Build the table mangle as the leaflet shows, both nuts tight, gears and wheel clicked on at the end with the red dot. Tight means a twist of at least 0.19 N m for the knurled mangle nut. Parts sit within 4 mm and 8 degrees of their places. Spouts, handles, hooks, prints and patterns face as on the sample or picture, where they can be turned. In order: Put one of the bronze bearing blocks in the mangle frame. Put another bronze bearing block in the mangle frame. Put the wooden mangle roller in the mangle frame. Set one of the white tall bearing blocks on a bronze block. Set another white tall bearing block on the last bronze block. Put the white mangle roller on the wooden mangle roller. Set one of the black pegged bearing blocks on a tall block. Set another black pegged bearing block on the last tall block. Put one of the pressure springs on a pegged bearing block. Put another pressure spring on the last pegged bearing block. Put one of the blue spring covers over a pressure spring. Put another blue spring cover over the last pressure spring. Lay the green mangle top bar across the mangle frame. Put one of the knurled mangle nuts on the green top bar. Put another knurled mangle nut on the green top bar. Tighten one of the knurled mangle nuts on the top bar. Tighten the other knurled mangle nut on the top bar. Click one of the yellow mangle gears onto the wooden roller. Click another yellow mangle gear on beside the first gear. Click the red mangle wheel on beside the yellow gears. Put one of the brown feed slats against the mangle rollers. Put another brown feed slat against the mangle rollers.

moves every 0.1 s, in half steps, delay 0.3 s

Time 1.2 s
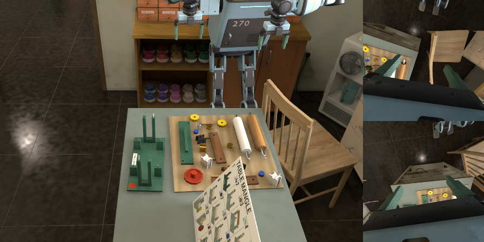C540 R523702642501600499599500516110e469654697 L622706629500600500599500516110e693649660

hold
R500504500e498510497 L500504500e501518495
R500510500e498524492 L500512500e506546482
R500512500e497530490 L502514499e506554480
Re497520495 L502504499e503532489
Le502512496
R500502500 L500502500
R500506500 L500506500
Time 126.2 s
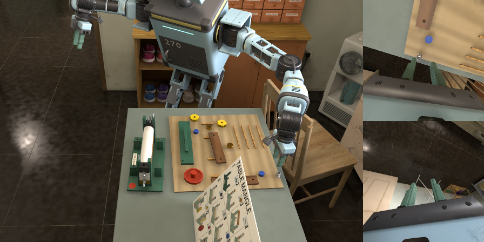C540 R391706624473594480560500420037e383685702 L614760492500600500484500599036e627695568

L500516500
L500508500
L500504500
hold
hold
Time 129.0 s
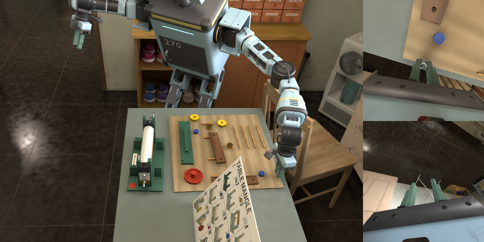C540 R391706624473594480560500420037e383685702 L616774490501600500483500599016e622701565

L429406487501496502500
L418410484500496500500
L416418485502496499500
L419418486500496500500
L427428488500496500500
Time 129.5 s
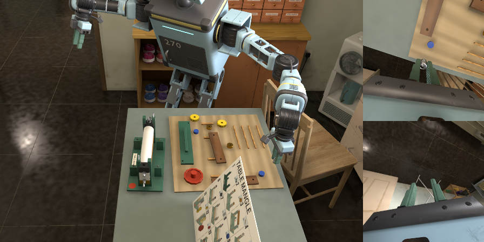C540 R391706624472594479560500420037e383685702 L606751488500600500482500598016e621692564

L441442491500496500500
L461460493
L476476496
L489488497
hold
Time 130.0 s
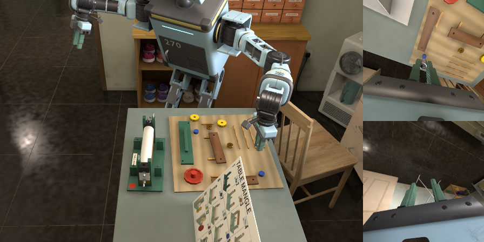C540 R391706624473594480560500420037e383685702 L585731485500600500478500598016e609684558

hold
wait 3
L500502500
hold
L500502500
hold
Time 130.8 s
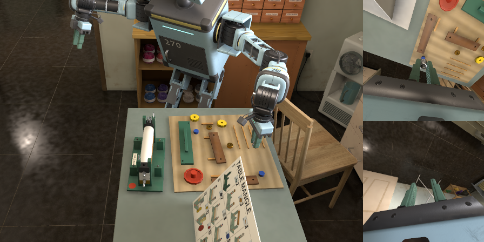C540 R391706624473594480560500420037e383685702 L582727484500600500478500598016e606683557

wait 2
B503496496
B508490489
B514482480
B519476473
B522471468
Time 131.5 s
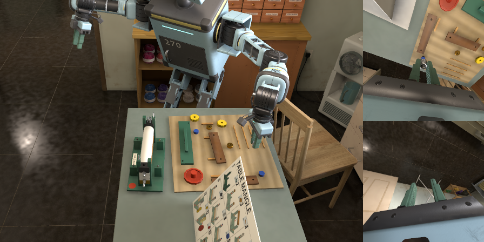C540 R390706624472594480560500420037e382685702 L581728484500600500478500598016e605683557

B524467464
B525466462
B525466463
B524468465
L502500499 B521472469
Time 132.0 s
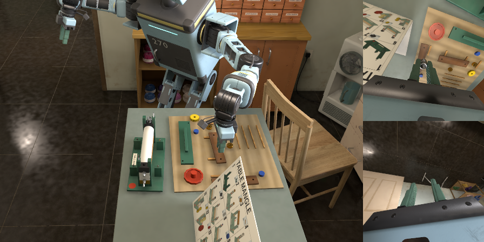C540 R369706636470594483551500414037e369685715 L544728477500600500488500599016e576683547

B517478475
B512484482
B507491489
hold
hold
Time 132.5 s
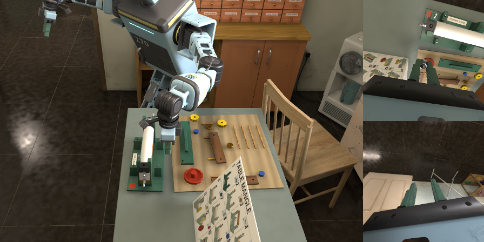C540 R344706654469594486540500409037e355685732 L498728474501600500501500600016e539683540

hold
hold
hold
hold
hold
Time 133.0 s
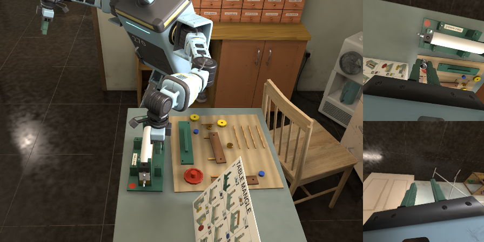C540 R342706657468594487539500408037e353685735 L493728474500600500503500600016e534683539

hold
L488500500
L473498502500498500500
L454498505
L442500505500498500500
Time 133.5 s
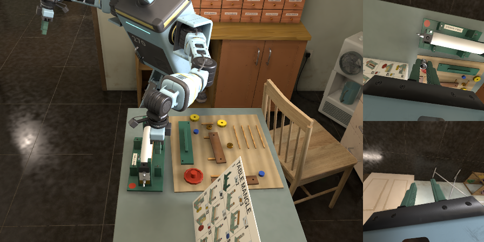C540 R342706657468594487539500408037e353685735 L493728474500600500503500600016e534683539

L448512503500498500500
L466528502
L484540500500498500500
L496544500
L500540500
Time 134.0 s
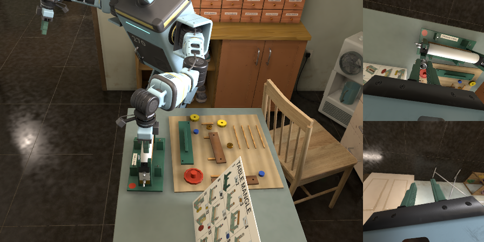C540 R341706657468594487539500408037e353685735 L481728475500600500501500600016e525683539

L501532502
L500524500
L500518500
L500512500
L500506500
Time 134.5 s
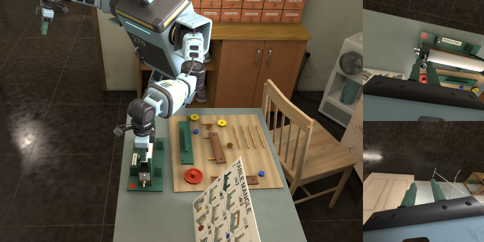C540 R341706657468594487539500408037e353685735 L479739475500600500500500600016e524688538

L500504500
hold
hold
hold
hold
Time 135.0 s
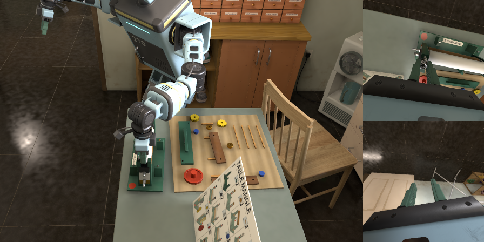C540 R341706657468594487539500408037e353685735 L479742475500600500500500600016e524689538

hold
hold
L500498500
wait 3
L500502500
L500506500
L500508500
L502510499
L502510499
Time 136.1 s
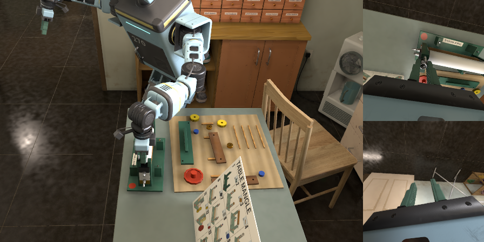C540 R341706657468594487539500408037e353685735 L479742476500600500500500600016e524689538

L502510499
L500510500
L503510501
hold
hold
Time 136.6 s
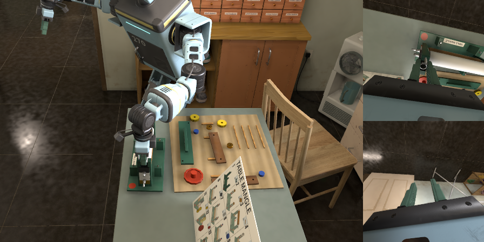C540 R341706657468594487539500408037e353685735 L479744475500600500500500600016e525690538

L500500500
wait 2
L500500500499500498510
hold
L500500500500500500500
hold
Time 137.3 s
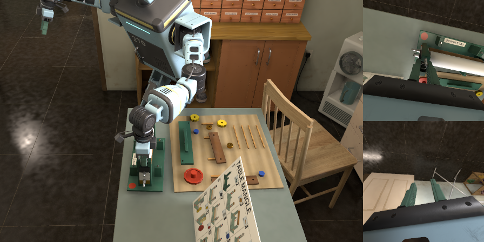C540 R341706657468594487539500408037e353685735 L480746475500600500500500600016e525691538

L500494500
L500482500
L500460500
L503440501
L515442502500500500517
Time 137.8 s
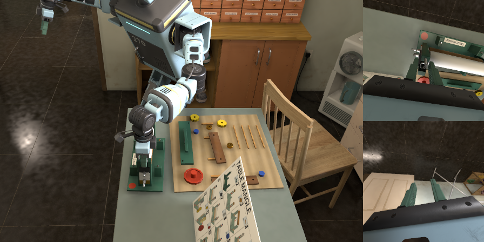C540 R341706657468594487539500408037e353685735 L480745475501600500500500600026e525691538

L536462506
L566490509500498500500
L592514512500496500500
L610528515500494500500
L620532516
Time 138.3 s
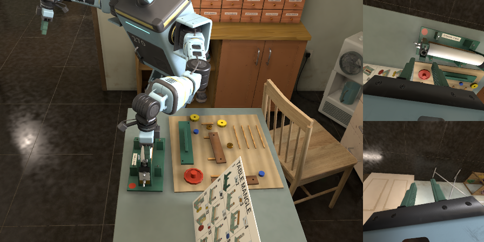C540 R341706657468594487539500408037e353685735 L485733476501600499500501600043e529686539

L623532517500496500500
L623532517500494500500
L623532517
L623532517503496501500
L623532517503494501500
